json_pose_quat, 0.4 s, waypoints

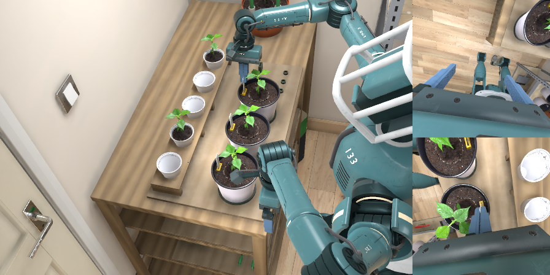R 490 -346 1023, 0 21 -98, 100 1 0, 0. L 280 177 1125, 0 0 -100, -1 -100 0, 110. Base. Camera 174 730 2111, 26 -57 -78, -95 -29 -11
{"right": {"position": [0.490, -0.346, 1.023], "rotation": [0.075, -0.701, -0.706, -0.075], "gripper": 0.000}, "left": {"position": [0.280, 0.177, 1.125], "rotation": [0.000, -1.000, 0.004, 0.001], "gripper": 0.110}, "base": [0.000, 0.000, 0.000]}

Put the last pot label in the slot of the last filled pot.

{"right": {"position": [0.490, -0.346, 1.011]}, "left": {"position": [0.280, 0.178, 1.125]}}
